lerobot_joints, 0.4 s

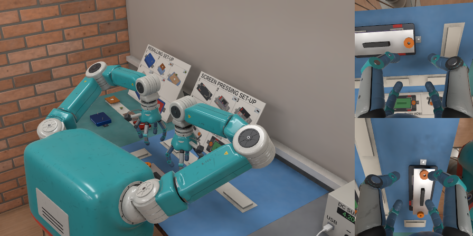R joints 119 66 -73 129 -55 88 145, 302 -158 160, -1 0 -100, -55 83 1, 69, tips 0 -41 123, 41 0 123, 0 41 123, -41 0 123. L joints 112 44 -66 110 -64 96 -147, 349 63 162, 0 0 -100, -49 87 0, 69, tips 0 42 123, 41 0 123, 0 -41 123, -41 0 123. Torso joints 292. Base. Camera -498 -955 938, 62 63 -47, 71 -71 -3
{"right_j1.pos": 118.8, "right_j2.pos": 66.0, "right_j3.pos": -73.4, "right_j4.pos": 129.2, "right_j5.pos": -55.1, "right_j6.pos": 87.8, "right_j7.pos": 145.4, "right_grip.pos": 55, "right_thumb_x.pos": 0.0, "right_thumb_y.pos": -41.3, "right_thumb_z.pos": 123.2, "right_index_x.pos": 41.5, "right_index_y.pos": 0.0, "right_index_z.pos": 123.3, "right_middle_x.pos": 0.0, "right_middle_y.pos": 41.1, "right_middle_z.pos": 123.2, "right_ring_x.pos": -41.5, "right_ring_y.pos": 0.0, "right_ring_z.pos": 123.0, "left_j1.pos": 112.5, "left_j2.pos": 43.8, "left_j3.pos": -65.9, "left_j4.pos": 110.4, "left_j5.pos": -64.3, "left_j6.pos": 95.7, "left_j7.pos": -146.9, "left_grip.pos": 55, "left_thumb_x.pos": 0.0, "left_thumb_y.pos": 41.5, "left_thumb_z.pos": 123.0, "left_index_x.pos": 41.1, "left_index_y.pos": 0.0, "left_index_z.pos": 123.0, "left_middle_x.pos": 0.0, "left_middle_y.pos": -41.2, "left_middle_z.pos": 123.4, "left_ring_x.pos": -41.5, "left_ring_y.pos": 0.0, "left_ring_z.pos": 123.4, "t1.pos": 292.0, "forward.pos": 0.0, "left.pos": 0.0, "turn_left.pos": 0.0}

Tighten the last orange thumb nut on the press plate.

{"right_j1.pos": 118.7, "right_j2.pos": 66.0, "right_j3.pos": -73.4, "right_j4.pos": 129.2, "right_j5.pos": -55.1, "right_j6.pos": 87.8, "right_j7.pos": 145.5, "right_grip.pos": 55, "right_thumb_x.pos": 0.0, "right_thumb_y.pos": -41.1, "right_thumb_z.pos": 123.6, "right_index_x.pos": 41.8, "right_index_y.pos": 0.0, "right_index_z.pos": 123.4, "right_middle_x.pos": 0.0, "right_middle_y.pos": 41.5, "right_middle_z.pos": 123.3, "right_ring_x.pos": -41.0, "right_ring_y.pos": 0.0, "right_ring_z.pos": 123.5, "left_j1.pos": 112.4, "left_j2.pos": 43.7, "left_j3.pos": -66.0, "left_j4.pos": 110.3, "left_j5.pos": -64.5, "left_j6.pos": 95.6, "left_j7.pos": -146.9, "left_grip.pos": 55, "left_thumb_x.pos": 0.0, "left_thumb_y.pos": 40.8, "left_thumb_z.pos": 123.4, "left_index_x.pos": 40.9, "left_index_y.pos": 0.0, "left_index_z.pos": 123.0, "left_middle_x.pos": 0.0, "left_middle_y.pos": -41.5, "left_middle_z.pos": 123.4, "left_ring_x.pos": -41.1, "left_ring_y.pos": 0.0, "left_ring_z.pos": 123.4, "t1.pos": 292.0, "forward.pos": 0.1, "left.pos": 0.0, "turn_left.pos": 0.0}
